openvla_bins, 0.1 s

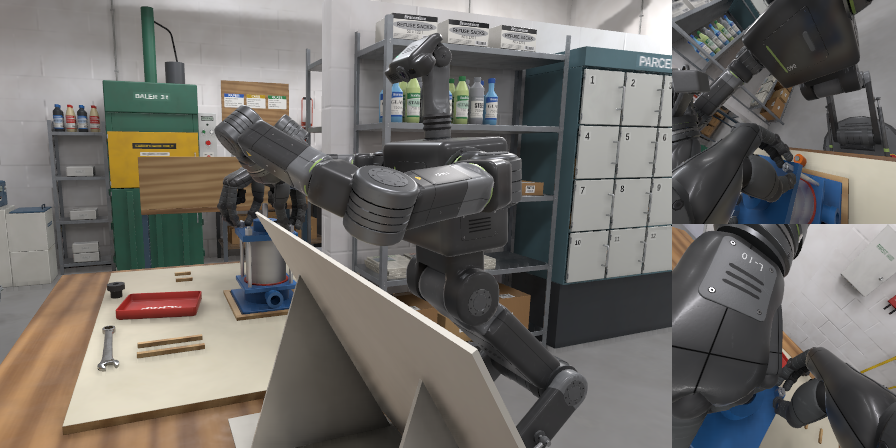R -202 -7 1020, -9 99 10, -82 -1 -57, 14, tips 14 33 124, 25 61 126, 7 63 125, -9 40 58, -21 39 53. L -94 1 967, 5 97 25, -49 24 -84, 14, tips 15 -33 125, 24 -63 126, 5 -61 125, -10 -40 59, -22 -40 54. Base. Camera 343, 1 -99 -16

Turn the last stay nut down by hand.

128 128 128 128 95 121 45 128 128 128 128 128 128 128 128 128 128 128 128 128 128 128 129 128 128 128 94 123 37 128 128 128 128 128 128 128 128 128 128 128 128 128 128 128 128 128 128
